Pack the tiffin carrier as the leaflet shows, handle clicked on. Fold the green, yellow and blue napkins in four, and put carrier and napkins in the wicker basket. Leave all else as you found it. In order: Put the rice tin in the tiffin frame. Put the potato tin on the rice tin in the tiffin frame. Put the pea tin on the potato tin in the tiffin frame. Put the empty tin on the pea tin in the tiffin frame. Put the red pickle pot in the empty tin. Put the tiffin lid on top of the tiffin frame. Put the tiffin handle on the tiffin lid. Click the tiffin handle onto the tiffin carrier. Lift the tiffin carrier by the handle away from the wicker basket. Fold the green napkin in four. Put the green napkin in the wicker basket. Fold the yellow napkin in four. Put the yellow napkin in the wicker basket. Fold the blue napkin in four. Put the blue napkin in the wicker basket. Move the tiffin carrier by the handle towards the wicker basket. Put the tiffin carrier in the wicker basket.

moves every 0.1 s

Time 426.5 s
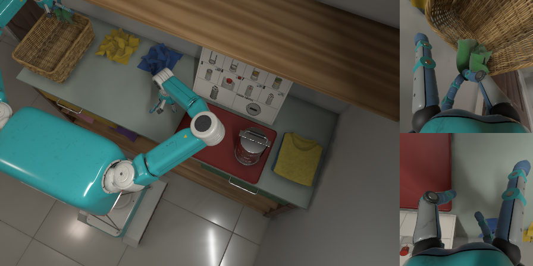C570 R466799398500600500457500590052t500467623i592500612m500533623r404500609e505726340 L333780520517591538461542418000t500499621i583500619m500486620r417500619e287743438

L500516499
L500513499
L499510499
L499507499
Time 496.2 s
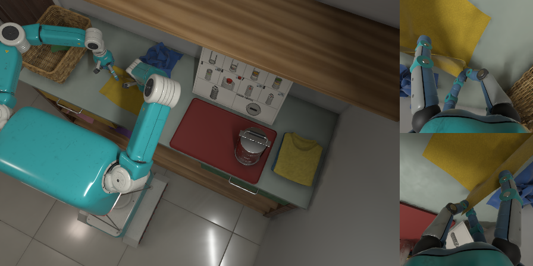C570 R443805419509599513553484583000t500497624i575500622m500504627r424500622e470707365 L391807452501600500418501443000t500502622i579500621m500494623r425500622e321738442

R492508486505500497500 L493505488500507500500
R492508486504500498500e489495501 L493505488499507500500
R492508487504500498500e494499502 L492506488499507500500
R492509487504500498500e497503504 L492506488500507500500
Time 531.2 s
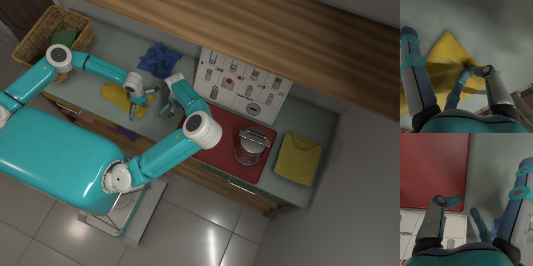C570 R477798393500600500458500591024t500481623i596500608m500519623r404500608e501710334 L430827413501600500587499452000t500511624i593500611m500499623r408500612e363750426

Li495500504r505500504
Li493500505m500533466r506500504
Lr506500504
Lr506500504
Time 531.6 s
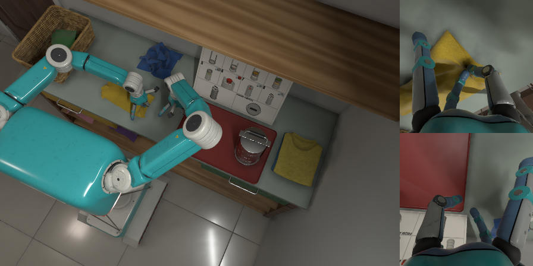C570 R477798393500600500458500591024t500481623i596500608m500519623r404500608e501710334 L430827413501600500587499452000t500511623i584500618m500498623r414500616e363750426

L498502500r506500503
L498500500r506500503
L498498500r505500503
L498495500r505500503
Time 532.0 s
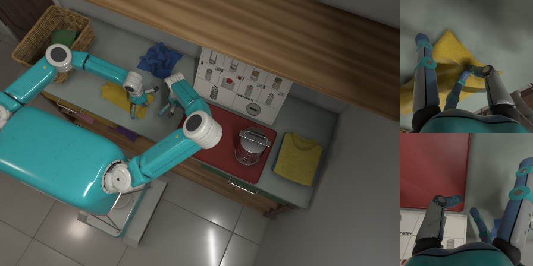C570 R477798393500600500458500591024t500481623i596500608m500519623r404500608e501710334 L429827413500600500587500452000t500511623i582500619m500498623r421500620e362749426

L497491501
L496488502r502500501
L495488502
L493489503500501501500
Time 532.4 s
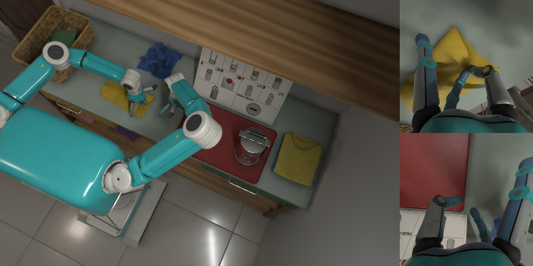C570 R477798393500600500458500591024t500481623i596500608m500519623r404500608e501710334 L428823414500600500587500452000t500511623i582500619m500498623r424500622e360747428

L493489503
L493489503500502500500r501500500
L493489504
L493489504501501500500
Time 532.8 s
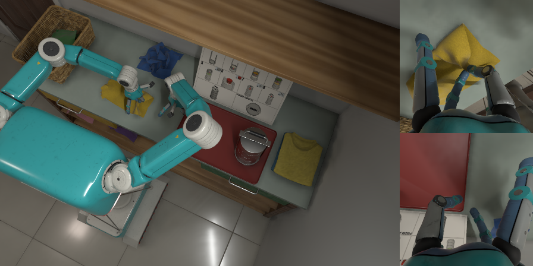C570 R477798393500600500458500591024t500481623i596500608m500519623r404500608e501710334 L425819416500600500586500450000t500511623i582500619m500498623r425500622e357744430

L493489503501501500500
L494490503500501501500
L494492503e497493501
L495493502500501500500
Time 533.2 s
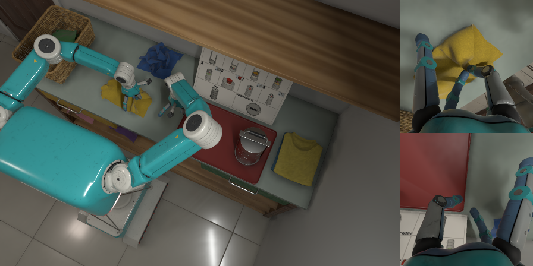C570 R477798393500600500458500591024t500481623i596500608m500519623r404500608e501710334 L422816417499600500586501449000t500511623i582500619m500498623r425500622e355741431

L496494501
L497495501
hold
hold
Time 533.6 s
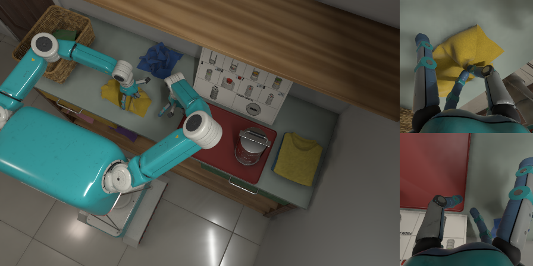C570 R477798393500600500458500591024t500481623i596500608m500519623r404500608e501710334 L421814418499600501585501448000t500511623i582500619m500498623r425500622e354739431

hold
L501499498
L502500497
L504500496i502500498
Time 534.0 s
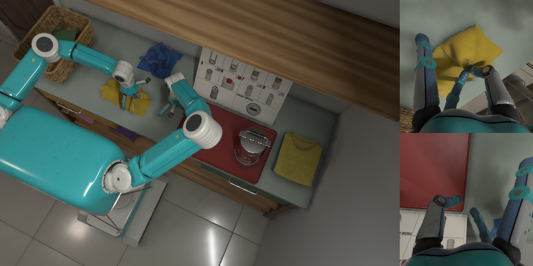C570 R477798393500600500458500591024t500481623i596500608m500519623r404500608e501710334 L422814418499600500585501448000t500511623i582500619m500498623r425500622e354739431

L506501496
L508501494
L509502493
L509502493
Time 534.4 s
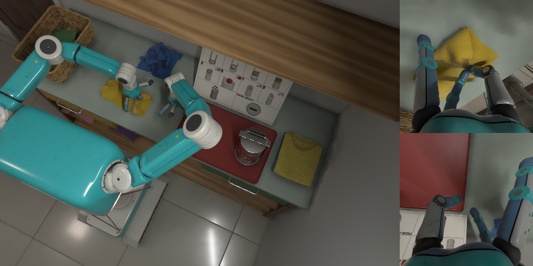C570 R477798393500600500458500591024t500481623i596500608m500519623r404500608e501710334 L425815415499600500585501448000t500511623i580500620m500498623r425500622e358741429

L509503494
L508504494
L508505494500499499500
L507506494500498499500
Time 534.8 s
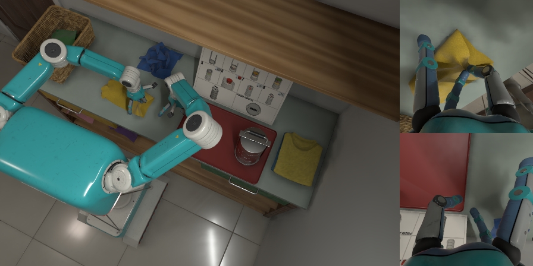C570 R477798393500600500458500591024t500481623i596500608m500519623r404500608e501710334 L429818413500600500586500448000t500511623i580500620m500498623r425500622e361743427

L506507495
L504508496500499500500
L503509497
L502509498
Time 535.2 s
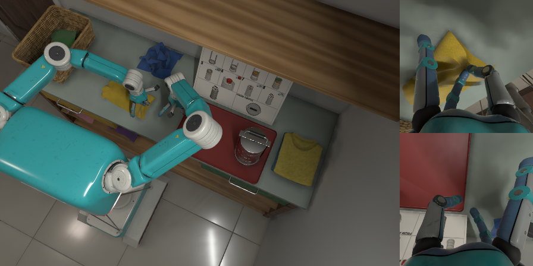C570 R477798393500600500458500591024t500481623i596500608m500519623r404500608e501710334 L431822412500600500587500450000t500511623i580500620m500498623r425500622e364746425

L500508499
L499506500
L499505500
L500503499
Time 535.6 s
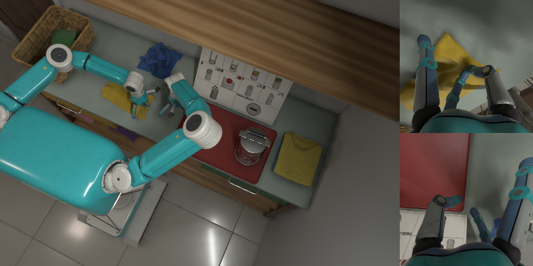C570 R477798393500600500458500591024t500481623i596500608m500519623r404500608e501710334 L431825412500600500587500450000t500511623i580500620m500498623r425500622e364748425

L500502499
hold
hold
hold
Lt500476483i505500497m500530471r498500499
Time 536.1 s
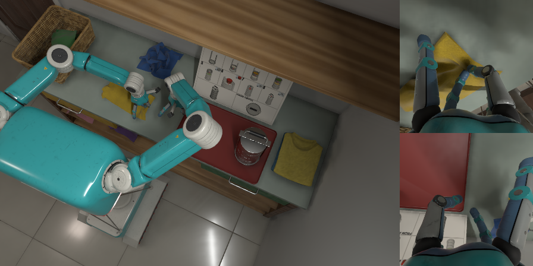C570 R477798393500600500458500591024t500481623i596500608m500519623r404500608e501710334 L431826412500600500586500450000t500511623i580500620m500498623r425500622e364748425

Lt500490492i506500496m500511488r490500495
Lt500508499i511500492m500487499r482500489
Lt500515501i514500489m500477501r485500491
Lt500518502m500475502r489500492
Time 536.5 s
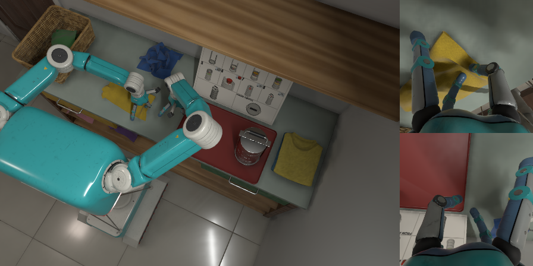C570 R477798393500600500458500591024t500481623i596500608m500519623r404500608e501710334 L431826412500600500586500450019t500519622i589500615m500486622r409500613e364748425

Lt500511501m500482502r493500494
Lt500503500i505500495m500493501
Li502500498
Li502500498
Li502500498
Li502500498
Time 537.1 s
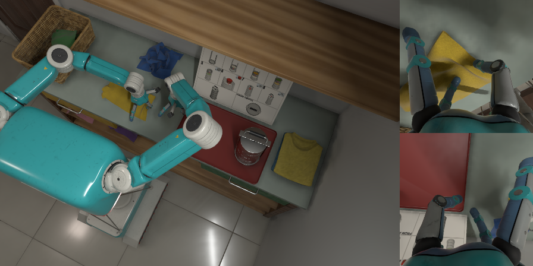C570 R477798393500600500458500591024t500481623i596500608m500519623r404500608e501710334 L431826412500600500586500450037t500525623i591500613m500475623r404500608e364748425

hold
Li502500498
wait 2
L499495499t500502500m500498500
L499491500
L499486500t500502500
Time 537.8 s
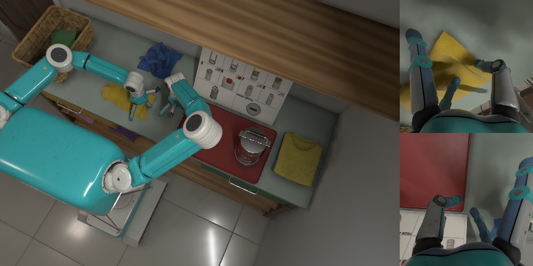C570 R477798393500600500458500591024t500481623i596500608m500519623r404500608e501710334 L431824412500600500587500450039t500526623i590500614m500474623r404500608e364747425

L497484501
L492485504m500499500
L487488507
L483491510
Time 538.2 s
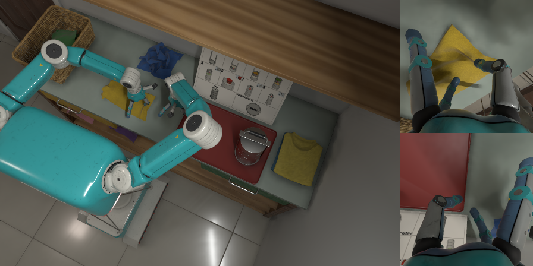C570 R477798393500600500458500591024t500481623i596500608m500519623r404500608e501710334 L428819414500600500587500450041t500527623i590500614m500473623r404500608e360743428

L480494512
L478497513499501500500
L478497513
L478497513500501500500
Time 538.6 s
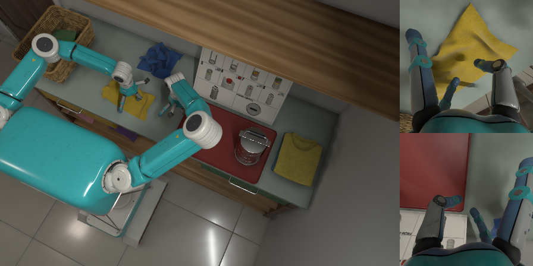C570 R477798393500600500458500591024t500481623i596500608m500519623r404500608e501710334 L419817419500600499586500449041t500527623i590500614m500472623r404500608e351741433

L478497513
L480498512500501500500
L484499510
L489503506
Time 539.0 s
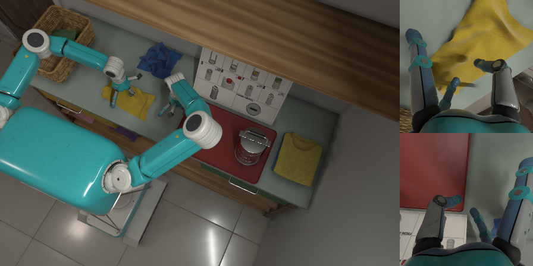C570 R477798393500600500458500591024t500481623i596500608m500519623r404500608e501710334 L411817425500600499585499448041t500527623i590500614m500472623r404500608e343740437

L493506503
L495506501
L497505500
hold
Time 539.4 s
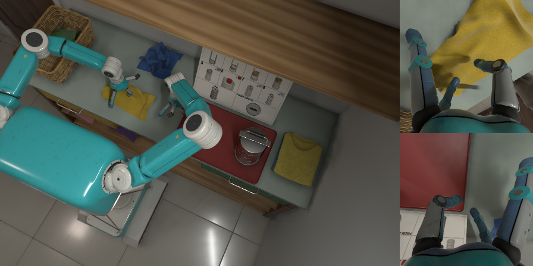C570 R477798393500600500458500591024t500481623i596500608m500519623r404500608e501710334 L409820426500600499585499448041t500527623i590500614m500472623r404500608e341742438

hold
hold
L500500500
L500501500
L499503499
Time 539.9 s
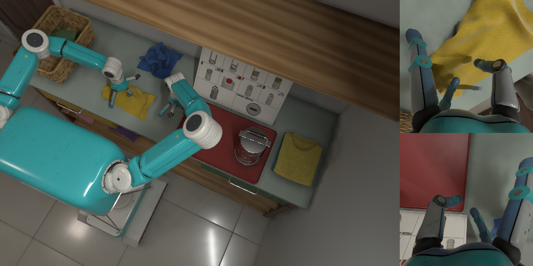C570 R477798393500600500458500591024t500481623i596500608m500519623r404500608e501710334 L409821426500600499585500448041t500527623i590500614m500472623r404500608e342742438

L499504499
L499505499
L500506500
L500507500
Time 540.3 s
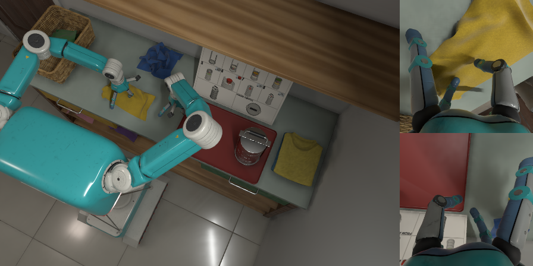C570 R477798393500600500458500591024t500481623i596500608m500519623r404500608e501710334 L409823426500600500585500448041t500527623i590500614m500472623r404500608e342744438

L500507499
L500506499
L500505499501501500500
L499504499501501501500
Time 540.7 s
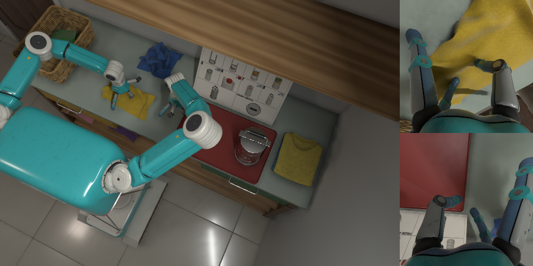C570 R477798393500600500458500591024t500481623i596500608m500519623r404500608e501710334 L409827426500600500585500448041t500527623i590500614m500472623r404500608e343746438

L499503499
L500502499
L499502499
hold
Lt500501501
L499502499
hold
Lt500497500i506500495m500504500
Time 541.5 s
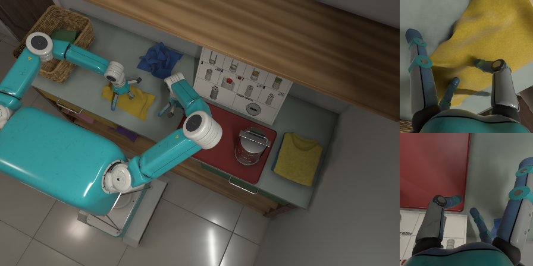C570 R477798393500600500458500591024t500481623i596500608m500519623r404500608e501710334 L409827426500600500585501447041t500527623i590500614m500472623r404500608e343746437

Lt500496500m500505500
Lt500495500i506500495
Lm500505500
Lt500495500m500505500
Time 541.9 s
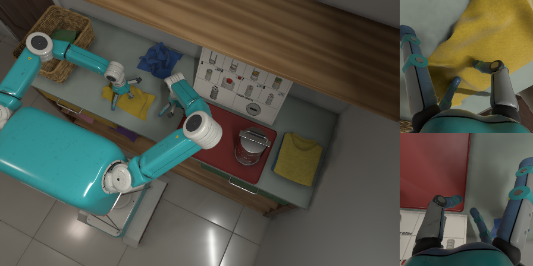C570 R477798393500600500458500591024t500481623i596500608m500519623r404500608e501710334 L409827426500600500585500447034t500523623i595500609m500475623r404500608e343746438

Lt500495500m500505500
Lm500505500
Lt500495500m500505500
Lt500495500m500505500
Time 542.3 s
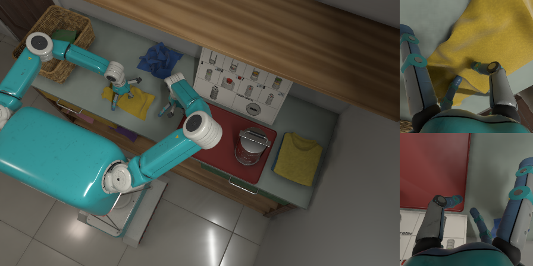C570 R477798393500600500458500591024t500481623i596500608m500519623r404500608e501710334 L409827426500600500585500447026t500519623i596500609m500480623r404500608e343746437

Lt500495500m500505500
Lt500495500m500505500
Lt500495500m500505500
Lt500495500m500505500
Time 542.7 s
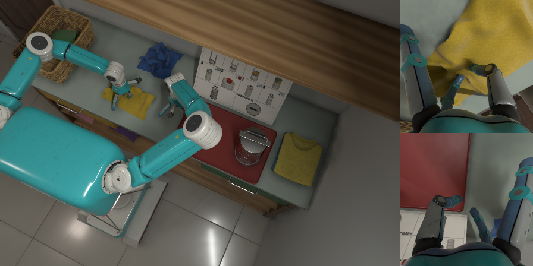C570 R477798393500600500458500591024t500481623i596500608m500519623r404500608e501710334 L409827426500600500585500447016t500514623i596500609m500485623r404500608e343746437

Lt500501500m500505500
Lt500502500m500505500
Lm500505500
Lm500505500
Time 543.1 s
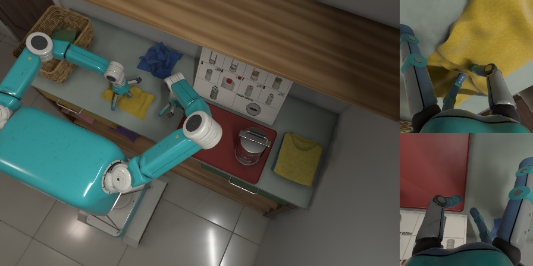C570 R477798393500600500458500591024t500481623i596500608m500519623r404500608e501710334 L409827426500600500585500447011t500514623i596500609m500490623r404500608e343746438

Lm500505500
Lm500505500
Lm500505500
Lt500495498m500507497
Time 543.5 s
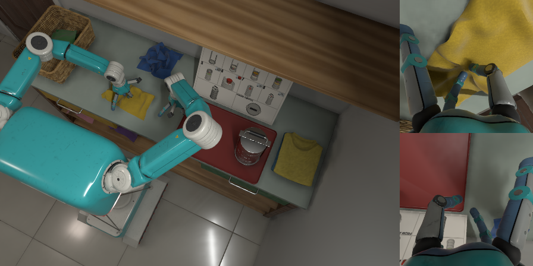C570 R477798393500600500458500591024t500481623i596500608m500519623r404500608e501710334 L409827426500600500585501447007t500515623i596500609m500494623r404500608e343746437

Lt500484492i498500502m500520486r503500503
Lt500475484i495500504m500531472r505500504
Lt500475482i493500506m500533467r505500504
Lr505500504
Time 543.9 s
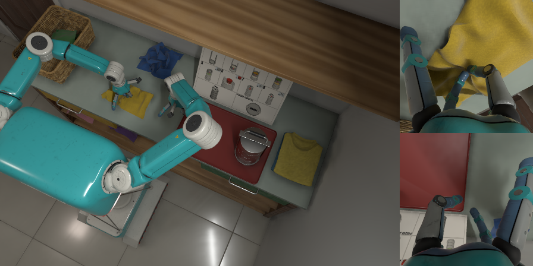C570 R477798393500600500458500591024t500481623i596500608m500519623r404500608e501710334 L409827426499600500585501447000t500511622i592500612m500497622r408500612e343746437

Li495500504m500532468r505500504
Li495500504m500532469r505500504
Li495500503r506500504
Lr506500504
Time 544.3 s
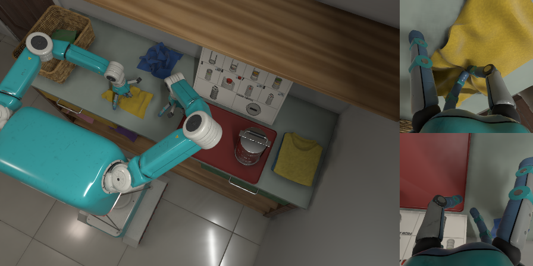C570 R477798393500600500458500591024t500481623i596500608m500519623r404500608e501710334 L409827426499600501585501447000t500510621i586500616m500497622r413500616e343746437

Lr506500504
L500501499i496500502r506500503
L500499499i494500503r505500503
L500496499
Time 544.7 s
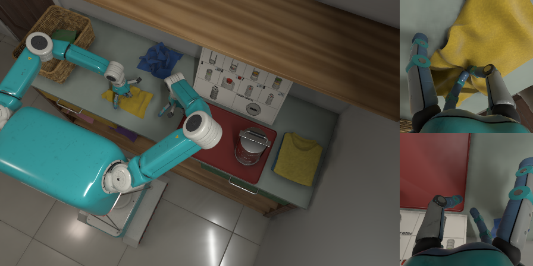C570 R477798393500600500458500591024t500481623i596500608m500519623r404500608e501710334 L409827426499600500585501447000t500510621i582500619m500497622r420500620e343746437

L500493499i495500503r504500502
L500490500i495500502r502500501
L500488500e499489500
L499487499i498500501r501500500e500490499
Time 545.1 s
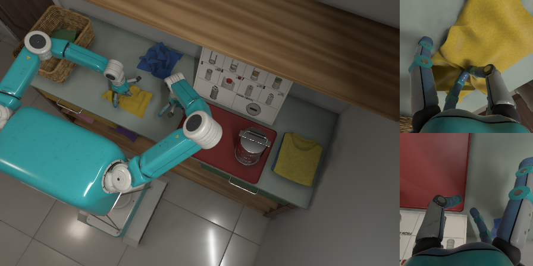C570 R477798393500600500458500591024t500481623i596500608m500519623r404500608e501711334 L409824426499600500585501447000t500510621i576500622m500497622r422500621e343743437

L499487499
L500487500r501500500
L500487500r501500500
L500488499i499500500
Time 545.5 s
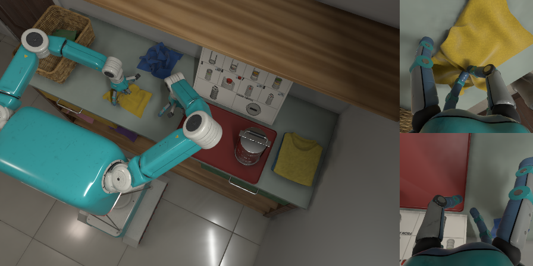C570 R477798393500600500458500591024t500481623i596500608m500519623r404500608e501710334 L409819426499600500585501447000t500510621i576500622m500497622r424500621e342740437

L500490499
L499491499
L499493499
L500494499500499499500
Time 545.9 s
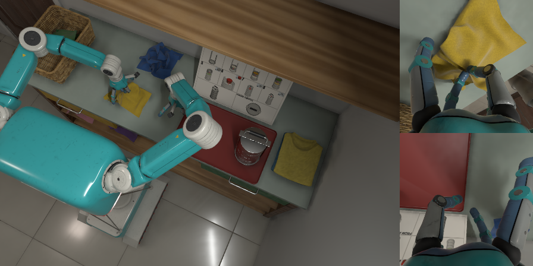C570 R477798393500600500458500591024t500481623i596500608m500519623r404500608e501710334 L408816426499600500585501447000t500510621i575500622m500497622r424500622e341738437

L500495500
L500497500500500500500
hold
hold
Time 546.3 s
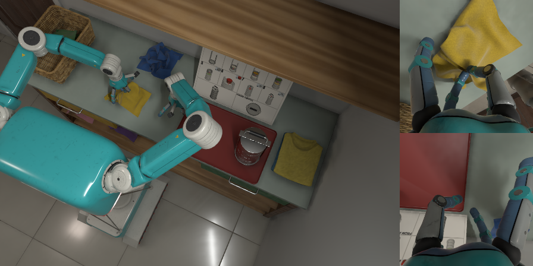C570 R477798393500600500458500591024t500481623i596500608m500519623r404500608e501711334 L409815426500600500585500448000t500510621i575500622m500497622r424500622e341738437

L499499499
hold
L499498499
L499496499
L500493499
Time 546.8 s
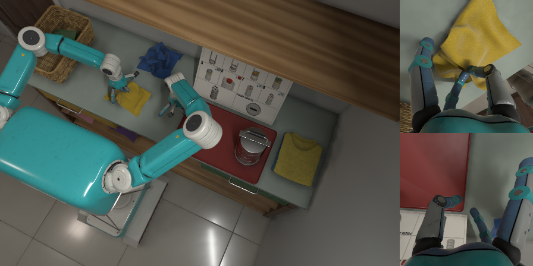C570 R477798393500600500458500591024t500481623i596500608m500519623r404500608e501711334 L408814426500600500585500448000t500510621i575500622m500497622r424500622e341738437

L500490499
L499488500
L499485500
L499483499
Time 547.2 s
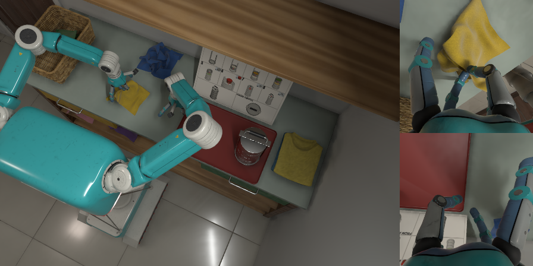C570 R477798393500600500458500591024t500481623i596500608m500519623r404500608e501711334 L408809426500600500585500448000t500510621i575500622m500497622r424500622e340735437

L499482499
L499482500
L500482500
L499482499
